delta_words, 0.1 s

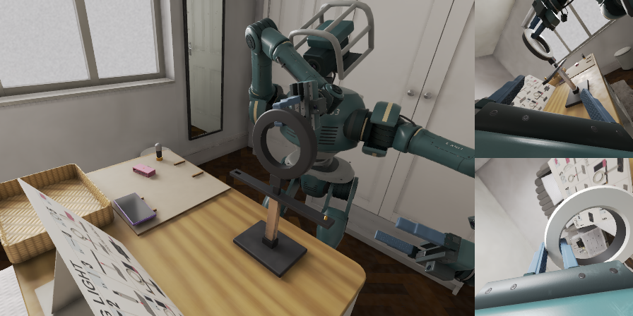R 98 170 544, -70 0 -72, 19 96 -19, 26. L 331 369 420, -88 -16 45, 16 79 59, 110. Base. Camera 1334, 2 45 89, 100 -4 0

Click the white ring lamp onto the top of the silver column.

R down 8 away 1 tipaway 0 close 13 B500500500
